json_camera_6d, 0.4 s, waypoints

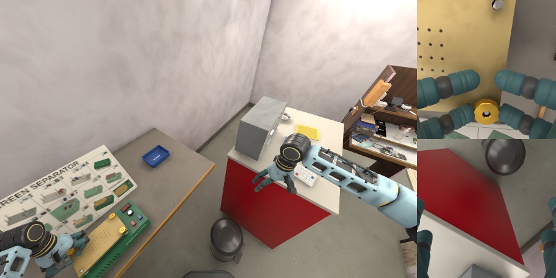R 257 186 563, 0 73 68, -100 0 0, 112, tips 19 -66 131, 19 66 131, -19 66 131, -19 -66 131. L -503 441 526, 7 76 65, -53 58 -62, 10, tips 19 13 107, 19 -13 106, -19 -17 109, -19 18 109. Base. Head 0 43. Camera 776, 0 -73 -68
{"right": {"position": [0.257, 0.186, 0.563], "rotation": [0.003, 0.683, -0.730, -1.000, 0.002, -0.002], "gripper": 0.112, "thumb": [0.019, -0.066, 0.131], "index": [0.019, 0.066, 0.131], "middle": [-0.019, 0.066, 0.131], "ring": [-0.019, -0.066, 0.131]}, "left": {"position": [-0.503, 0.441, 0.526], "rotation": [0.844, 0.301, -0.444, -0.532, 0.578, -0.619], "gripper": 0.010, "thumb": [0.019, 0.013, 0.107], "index": [0.019, -0.013, 0.106], "middle": [-0.019, -0.017, 0.109], "ring": [-0.019, 0.018, 0.109]}, "base": [0.000, 0.000, 0.000], "head": [0.000, 0.751]}

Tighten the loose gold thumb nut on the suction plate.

{"right": {"position": [0.257, 0.186, 0.563], "rotation": [0.003, 0.684, -0.730, -1.000, 0.002, -0.002], "gripper": 0.112, "thumb": [0.019, -0.066, 0.131], "index": [0.019, 0.066, 0.131], "middle": [-0.019, 0.066, 0.131], "ring": [-0.019, -0.066, 0.131]}, "left": {"position": [-0.517, 0.446, 0.519], "rotation": [0.092, 0.613, -0.785, -0.996, 0.058, -0.071], "gripper": 0.010, "thumb": [0.019, 0.014, 0.108], "index": [0.019, -0.013, 0.106], "middle": [-0.019, -0.014, 0.107], "ring": [-0.019, 0.013, 0.106]}, "base": [0.000, 0.000, 0.000], "head": [-0.001, 0.751]}
